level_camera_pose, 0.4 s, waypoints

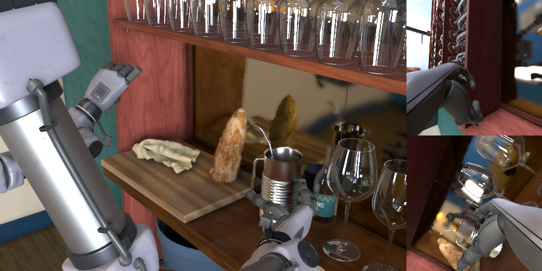R 154 449 813, -28 -14 95, 96 -1 28, 96, tips 15 -12 123, 26 105 124, 5 106 125, -16 106 122, -40 102 103. L -184 283 1127, 33 -16 93, -54 77 32, 16, tips 15 -25 108, 23 -68 109, 5 -43 74, -11 -40 66, -27 -37 60. Base. Camera 1486, 0 37 93, 100 0 0
R538612453472486595596499528096t500500500i500500500m500500500r500500500l500500500 L454571532533484593446577532016t500500500i500500500m500500500r500500500l500500500 B500500500

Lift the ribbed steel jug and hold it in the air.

R538614457479480596598504522096 L459567528537486592436568536016m500500501r500500499l500500499
